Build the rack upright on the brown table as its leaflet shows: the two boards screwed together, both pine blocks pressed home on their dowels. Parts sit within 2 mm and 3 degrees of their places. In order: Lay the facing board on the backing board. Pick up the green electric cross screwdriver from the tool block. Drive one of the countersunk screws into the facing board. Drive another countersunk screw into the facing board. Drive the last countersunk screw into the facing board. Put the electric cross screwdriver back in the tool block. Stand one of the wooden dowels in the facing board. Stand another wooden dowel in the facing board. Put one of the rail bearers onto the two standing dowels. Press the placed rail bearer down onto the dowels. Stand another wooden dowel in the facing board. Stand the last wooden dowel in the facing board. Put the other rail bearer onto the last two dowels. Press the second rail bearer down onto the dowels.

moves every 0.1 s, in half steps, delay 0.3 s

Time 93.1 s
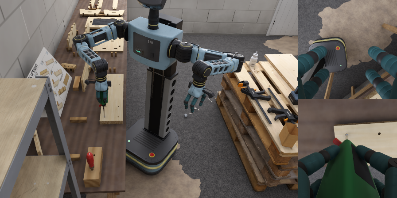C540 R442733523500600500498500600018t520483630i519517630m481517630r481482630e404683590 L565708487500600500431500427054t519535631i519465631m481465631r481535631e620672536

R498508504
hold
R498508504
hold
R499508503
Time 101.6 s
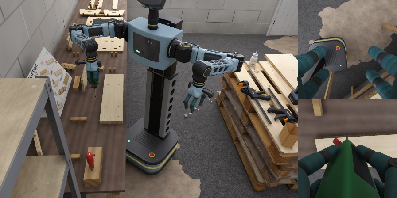C540 R423715550500600499498501600018t519483630i519517630m481517630r481482630e391676618 L564708487500600500431500427054t519535631i519465631m481465631r481535631e620672537

R423472614i501461474m502461475r501539475
R421478615i501461474m502461475r501539474
R422484617i501461474m502462475r501539474
R422490617i501461474m502461475r501539475
R422494617i501461474m501461475r501539475
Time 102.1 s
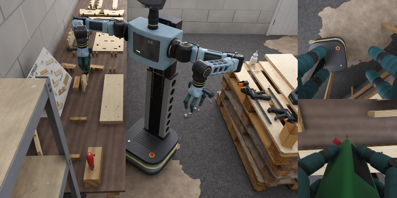C540 R407708573500600499498501600018t519483630i519517630m481517630r481482630e393673647 L564708487500600500431500427054t519535631i519465631m481465631r481535631e620672536

R422496617i501461474m501461476r501539475
R422498617i501461474m501462475r501539474
R422498617i501461474m501461475r501539475
R422498617i501461474m501461475r501539475e561492567
R422500617i501461474m501461475r501539475e556498556
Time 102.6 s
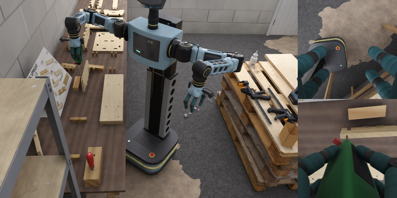C540 R390707598501600500498500600018t519483630i519517630m481517630r481482630e405670671 L564708487500600500431500427054t519535631i519465631m481465631r481535631e620672536

R422506617i501461474m501461475r501539475
R422514617i501461474m501461475r501539475
R424520615i501461474m501461475r501539475
R426528614i501461474m501461475r501539475
R426534612i501461474m501461475r501539475
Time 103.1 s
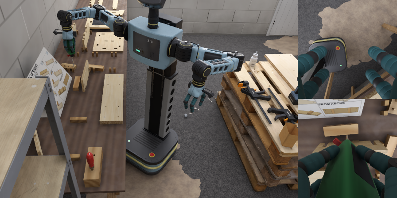C540 R373709623501600500498500600018t519483630i519517630m481517630r481482630e417668683 L564708487500600500431500427054t519535631i519465631m481465631r481535631e620671537

R428540610i501461474m501461475r501539475e514504510
R427544609i501461474m501461475r501539475
R428548608i501461474m501461475r501539475
R428548608i501461474m501461475r501539475
R432546605i501461474m501461475r501539475
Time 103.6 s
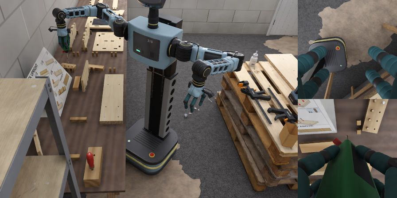C540 R357717646501600499498501600018t519483630i519517630m481517630r481482630e421668686 L564708487500600500431500427054t519535631i519465631m481465631r481535631e620671537

R436542598i501461474m501461475r501539475
R450532578i501461474m501461475r501539475
R464522557i501461474m501461475r501539475e480514485
R481510532i501461474m501461475r501539475e489508491
R493502515i501461474m501461475r501539475e495504496
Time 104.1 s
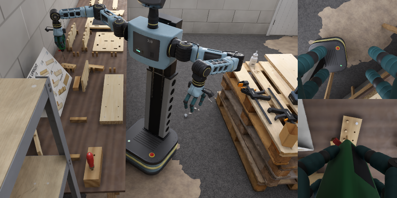C540 R342727667501600499498501600018t519483630i519517630m481517630r481482630e417669682 L564708487500600500431500427054t519535631i519465631m481465631r481535631e620671537

Ri501461474m501461475r501539475e500498500
Ri501461474m501461475r501539475
Ri501461474m501461475r501539475
Ri501461474m501461475r501539475
Ri501461474m501461475r501539475
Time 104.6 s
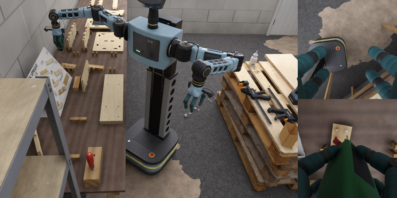C540 R339729672501600500498500600018t519483630i519517630m481517630r481482630e415670681 L564708487500600500431500427054t519535631i519465631m481465631r481535631e620672536

Ri501461474m501461475r501539475
R505496497i501461474m501461475r501539475
Ri501461474m501461475r501539475
Ri501461474m501461475r501539475
R503496501i501461474m501461475r501539475
Ri501461474m501461475r501539475
Ri501461474m501461475r501539475
R498502501i501461474m501461475r501539475
R493514500i501461474m501461475r501539475
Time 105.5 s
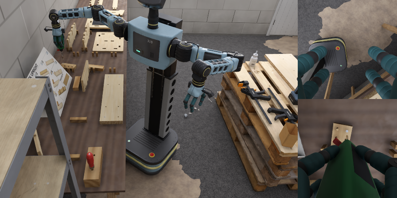C540 R340729671500600500498500600018t519483630i519517630m481517630r481482630e415670681 L564708487500600500431500427054t519535631i519465631m481465631r481535631e620672536

R490524500i501461474m501461475r501539475
R492524498i501461474m501461475r501539475
R496520498i501461474m501461475r501539475
R502518499i501461474m501461475r501539474
R503514501i501461474m501461475r501539474
Ri501461474m501461475r501539475
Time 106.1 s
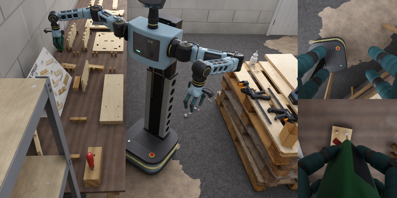C540 R338734671501600500498500600018t519483630i519517630m481517630r481482630e413670679 L564708487500600500431500427054t519535631i519465631m481465631r481535631e620672536

Ri501461474m501461475r501539475
Ri501461474m501461475r501539475
Ri501461474m501461475r501539475
Ri501461474m501461475r501539475
Ri501461474m501461475r501539475
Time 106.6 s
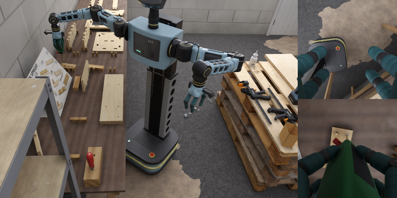C540 R338735671500600500498500600018t519483630i519517630m481517630r481482630e413670679 L565708487500600500431500427054t519535631i519465631m481465631r481535631e620672536

Ri501461474m501461475r501539474
Ri501461474m501461475r501539474
Ri501461474m501461475r501539475
Ri501461474m501461475r501539475
Ri501461474m501461475r501539475
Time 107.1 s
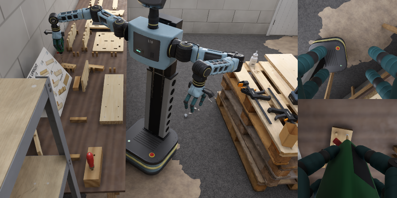C540 R338735671500600500498500600018t519483630i519517630m481517630r481482630e413670679 L565708487500600500431500427054t519535631i519465631m481465631r481535631e620672536

Rt499525488i501461474m501461475r501539474
Ri501461474m501461475r501539474
Ri501461474m501461475r501539475
Ri501461474m501461475r501539474
Ri501461474m501461475r501539474
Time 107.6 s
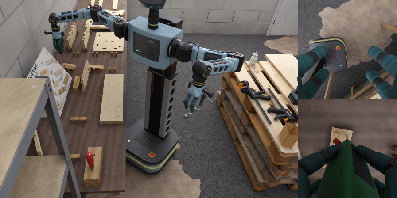C540 R338735671500600500498500600018t519483630i519517630m481517630r481482630e413670679 L565708487500600500431500427054t519535631i519465631m481465631r481535631e620672536

Ri501461474m501461475r501539474
Ri501461474m501461475r501539474
Ri501461474m501461475r501539474
Ri501461474m501462475r501539474
Ri501461474m501461475r501539474
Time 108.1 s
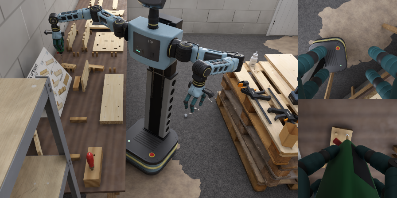C540 R338735671500600500498500600018t520483630i519517630m481517630r481482630e413670679 L565708487500600500431500427054t519535631i519465631m481465631r481535631e620672536

Ri501461474m501461475r501539474
Ri501461474m501461475r501539474
R502486499i501461474m501462475r501539474
R502466499i501461474m501461475r501539474
R507446495i501461474m501461475r501539474
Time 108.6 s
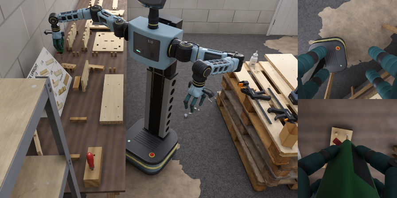C540 R338735671500600501498500600018t520483630i519517630m481517630r481482630e413670679 L565708487500600500431500427054t519535631i519465631m481465631r481535631e620672536

R514436488i501461474m501461475r501539474
R532436466i501461474m501461475r501539474e522498519
R552440442i501461474m501461475r501539474
R570444422i501461474m501461475r501539474
R579444414i501461474m501461475r501539474
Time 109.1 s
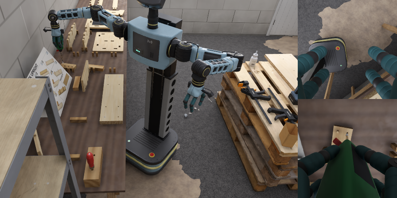C540 R339727670500600500498500600018t520483630i519517630m481517630r481482630e415669681 L564708487500600500431500427054t519535631i519465631m481465631r481535631e620672536

R585444408i501461474m501461475r501539474
R583444406i501461474m501461475r501539474e522496514
R585444405i501461474m501461475r501539474e509502506
R583444406i501461474m501461475r501539474e500504500
R585448405i501461474m501461475r501539474e495496496
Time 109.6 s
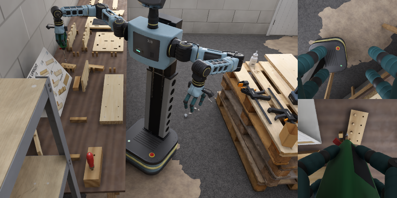C540 R353715653499600501498499600018t520483630i519517630m481517630r481482630e423667687 L564708487500600500431500427054t519535631i519465631m481465631r481535631e620671536

R585454405i501461474m501461475r501539474e494484495
R587462401i501461474m501461475r501539474e485484489
R589468400i501461474m501461475r501539474e472494480
R591476399i501461474m501461475r501539474
R591484399i501461474m501461475r501539474
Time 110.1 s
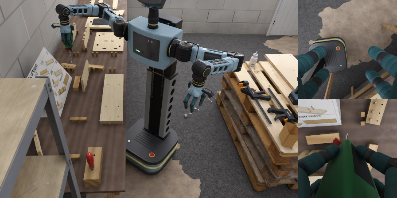C540 R371704633499600501498499600018t520483630i519517630m481517630r481482630e422666686 L564708487500600500431500427054t519535631i519465631m481465631r481535631e620672536

R591492399i501461474m501461475r501539474
R591496399i501461474m501461475r501539474
R592498398i501461474m501461475r501539474
R592498398i501461474m501461475r501539474
R592498398i501461474m501461475r501539474
